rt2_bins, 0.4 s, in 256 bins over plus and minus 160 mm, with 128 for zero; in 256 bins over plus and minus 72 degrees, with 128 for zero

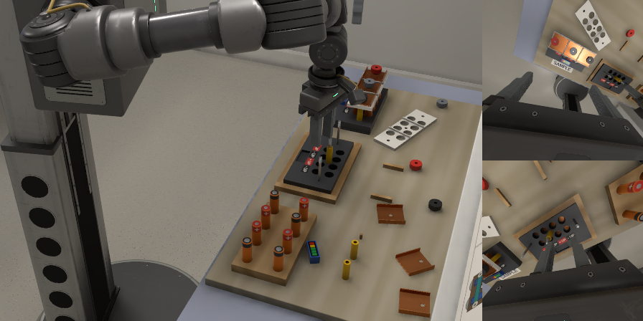R 496 -28 125, 0 0 -100, -50 -86 0, 33. L 546 272 276, 0 0 -100, 0 -100 0, 110. Base. Camera 526 -1225 949, -13 79 -60, 99 16 -1

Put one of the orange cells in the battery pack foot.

0 90 58 132 128 128 115 180 128 128 128 128 128 128 0 128 128 128
